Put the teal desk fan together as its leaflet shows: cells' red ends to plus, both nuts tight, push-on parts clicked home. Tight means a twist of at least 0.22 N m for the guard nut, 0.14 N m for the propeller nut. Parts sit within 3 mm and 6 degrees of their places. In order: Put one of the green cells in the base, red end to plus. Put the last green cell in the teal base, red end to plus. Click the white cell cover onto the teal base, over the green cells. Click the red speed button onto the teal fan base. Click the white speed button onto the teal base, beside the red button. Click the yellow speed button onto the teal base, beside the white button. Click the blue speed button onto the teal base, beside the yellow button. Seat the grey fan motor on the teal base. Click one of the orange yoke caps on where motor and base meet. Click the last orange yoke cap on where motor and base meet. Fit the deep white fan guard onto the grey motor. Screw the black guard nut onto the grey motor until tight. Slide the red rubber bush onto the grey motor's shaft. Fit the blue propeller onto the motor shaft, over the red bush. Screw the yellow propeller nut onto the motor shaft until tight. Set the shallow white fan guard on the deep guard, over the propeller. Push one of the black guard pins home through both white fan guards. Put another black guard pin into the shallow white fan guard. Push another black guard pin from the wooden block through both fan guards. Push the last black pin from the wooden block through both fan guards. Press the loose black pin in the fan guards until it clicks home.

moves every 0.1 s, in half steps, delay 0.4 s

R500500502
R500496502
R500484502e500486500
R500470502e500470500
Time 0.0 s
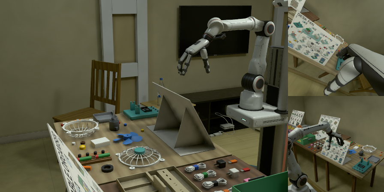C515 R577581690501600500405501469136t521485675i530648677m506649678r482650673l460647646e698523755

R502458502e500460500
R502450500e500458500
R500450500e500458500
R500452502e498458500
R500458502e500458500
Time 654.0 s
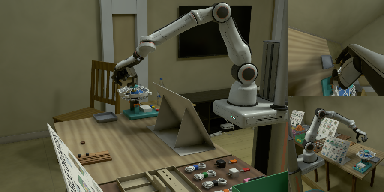C515 R472599672500598519406493534014t524542654i525592656m509562605r486557594l470555584e602497662

R471502406488498505500
R471510406488498505500
R471514408488496505500
R470520410488496505500
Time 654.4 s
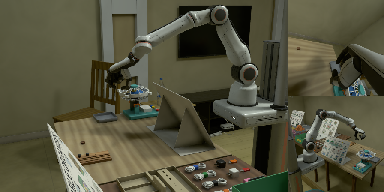C515 R465599651497599511406494533014t524542654i525592656m509562605r486557594l470555584e596500656

R472528414490498503500
R472538414490498503500
R474548420490498505500
R475556424490498505500
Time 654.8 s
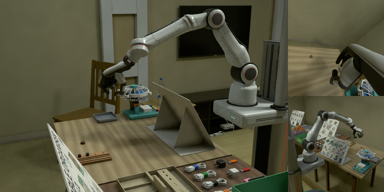C515 R457603627494600502405494531014t524542654i525592656m509562605r486557594l470555584e589507649

R475562428490498505500
R475564430490498505500
R477566430490498503500
R477564432490498505500
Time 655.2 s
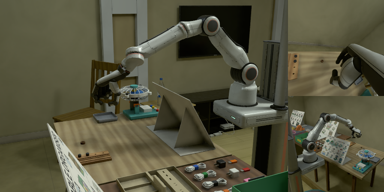C515 R452612610493600496405495531014t524542654i525592656m509562605r486557594l470555584e582513643

R477566430492498505500
R477564432492498505500
R477562436492498505500
R480554444492498503500
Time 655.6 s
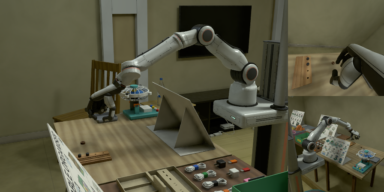C515 R446626594492599489405495530014t524542654i525592656m509562605r486557594l470555584e575524636

R487538461494500504500
R492520477496500504500
R497506492
hold
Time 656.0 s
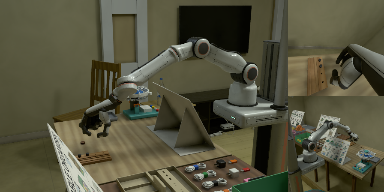C515 R441642577490598483404495529014t524542654i525592656m509562605r486557594l470555584e567543627

R500498504498500502500
hold
hold
hold
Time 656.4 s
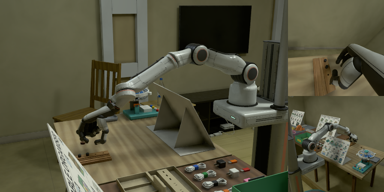C515 R440645573489598482404495529014t524542654i525592656m509562605r486557594l470555584e566547626

hold
hold
hold
R500496504
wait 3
R498504494
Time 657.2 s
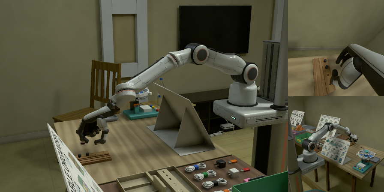C515 R440645574489598481404494529014t524542654i525592656m509562605r486557594l470555584e566546626

R495510486
R488520473
R481524464500500500500
R484530471
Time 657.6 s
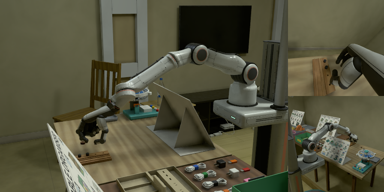C515 R439644574488598481404494529014t524542654i525592656m509562605r486557594l470555584e566547626

R491532481500500500500
R497526492
R500518498
R500510500
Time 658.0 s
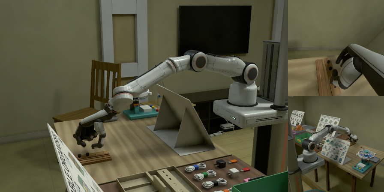C515 R436649568489598482404495529014t524542654i525592656m509562605r486557594l470555584e564557623

R502508502
R502506502
hold
hold
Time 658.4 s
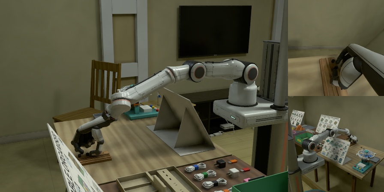C515 R435655565490598482404495529014t524542654i525592656m509562605r486557594l470555584e563567621

R502500504
R502496502t501502501i500498500
R502496502t500504501i500496501
Ri500496500
